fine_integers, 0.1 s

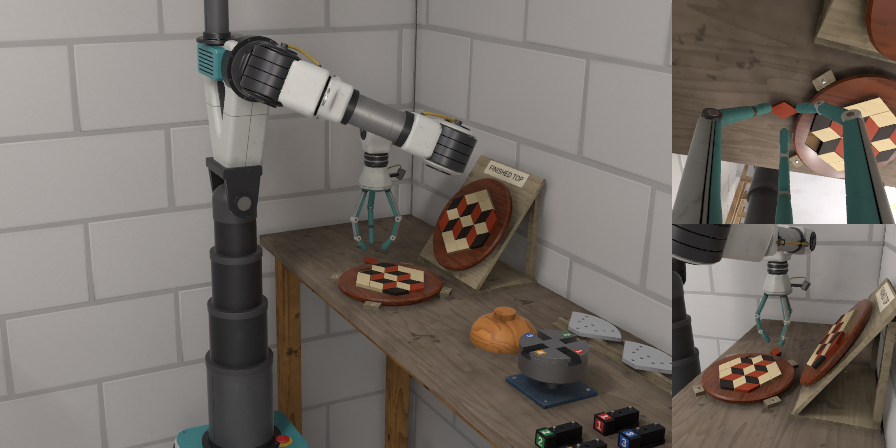R 368 14 856, -2 0 -100, -31 -95 1, 43, tips 0 -28 199, 24 15 199, -24 14 200. Base. Camera -618 -1912 1596, 40 87 -30, 91 -42 0
36833,1445,85605,30989,-4894,-314,4318,0,-2833,19935,2377,1451,19930,-2388,1422,19961,0,0,0

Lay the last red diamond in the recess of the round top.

36972,2015,84907,30811,-6021,13,4267,0,-2839,19932,2339,1421,19924,-2346,1365,19934,-11,5,3
